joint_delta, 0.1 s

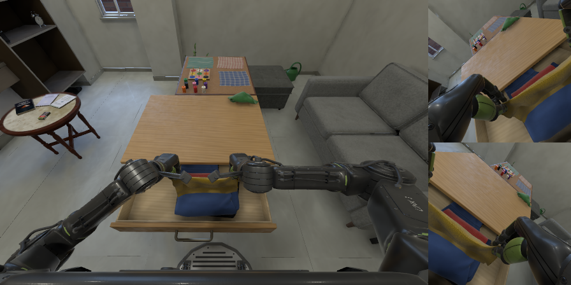R joints 58 37 -86 131 21 -90 86, 384 -71 915, 3 4 -100, 100 8 3, 0, tips 16 37 125, 22 52 126, 2 48 125, -13 47 121, -27 49 109. L joints 17 37 -38 136 15 -91 48, 381 143 916, 2 -3 -100, -99 10 -2, 0, tips 16 -38 125, 23 -54 126, 5 -52 125, -12 -47 122, -28 -49 109. Torso joints 476. Base. Head 0 50. Camera 99 0 1441, 64 0 -77, 0 -100 0

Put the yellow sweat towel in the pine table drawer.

R489500472521465487526500t504539480i497477489m502492496l500500500 L465515491523472517510500t503463480i496522490m500511495r500499500l500499500 B500500500
